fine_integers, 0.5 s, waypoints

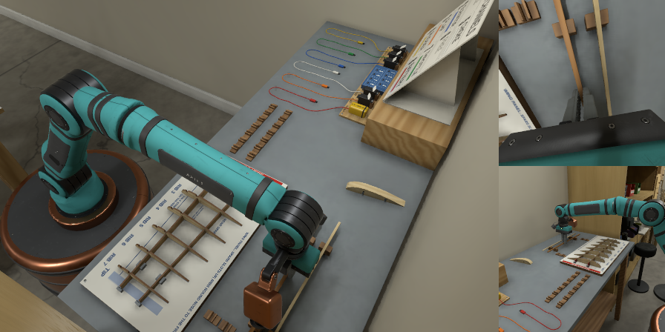R 923 -263 33, 0 0 -100, 95 -32 0, 7. Camera 953 -602 823, -19 60 -77, 97 26 -4
92284,-26269,3251,25524,18279,-47,696

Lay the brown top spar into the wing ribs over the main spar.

91163,-25913,7224,25517,18274,-43,0
